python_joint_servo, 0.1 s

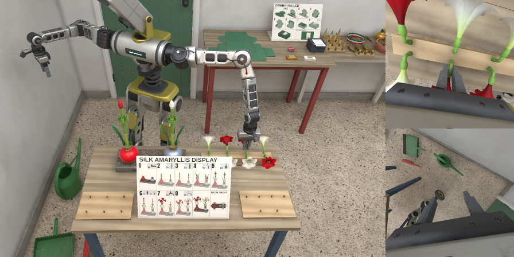R joints 111 122 -104 105 -99 97 11, 191 -585 270, 0 0 -100, -45 -89 0, 64. L joints 56 108 -122 86 123 -26 157, 88 631 80, 6 2 -100, 41 -91 0, 11. Torso joints 467. Base. Camera 1238 784 1254, -68 -28 -68, -40 91 3
right.servo_j([1.936, 2.122, -1.807, 1.827, -1.734, 1.692, 0.185])
right.gripper.move(0.064)
left.servo_j([0.980, 1.888, -2.130, 1.492, 2.148, -0.452, 2.746])
left.gripper.move(0.011)
torso.move(0.467)
base.move(0.000, 0.000, 0.000)

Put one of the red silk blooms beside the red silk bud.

right.servo_j([1.936, 2.122, -1.808, 1.825, -1.734, 1.691, 0.183])
left.servo_j([0.958, 1.911, -2.094, 1.516, 2.126, -0.465, 2.763])
left.gripper.move(0.000)
